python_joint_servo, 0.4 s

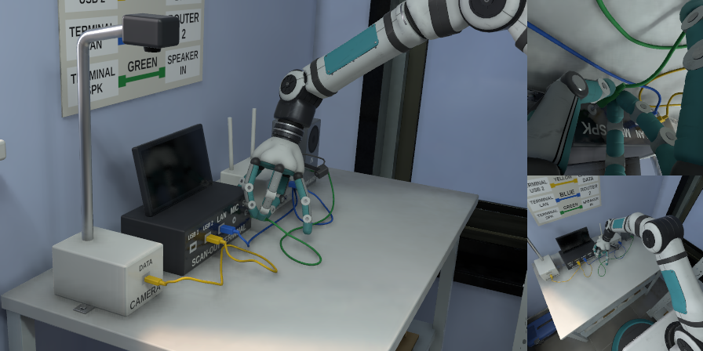R joints 6 50 75 31 57 -110, 724 42 900, 7 42 -90, 4 90 43, 6, tips 0 -14 146, 90 -29 145, 6 7 146, -6 9 145, -89 -30 145. Torso joints 669. Camera 127 1145 1376, 45 -84 -30, -87 -49 5
arm.servo_j([0.101, 0.879, 1.310, 0.536, 0.996, -1.920])
arm.gripper.move(0.006)
arm.move_thumb(0.000, -0.014, 0.146)
arm.move_index(0.090, -0.029, 0.145)
arm.move_middle(0.006, 0.007, 0.146)
arm.move_ring(-0.006, 0.009, 0.145)
arm.move_little(-0.089, -0.030, 0.145)
torso.move(0.669)

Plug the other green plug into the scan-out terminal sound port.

arm.servo_j([0.100, 0.882, 1.303, 0.536, 1.000, -1.920])
arm.gripper.move(0.000)
arm.move_thumb(0.000, 0.001, 0.137)
arm.move_index(0.089, -0.029, 0.145)
arm.move_middle(-0.002, -0.004, 0.137)
arm.move_ring(0.001, -0.001, 0.138)
arm.move_little(-0.090, -0.029, 0.145)
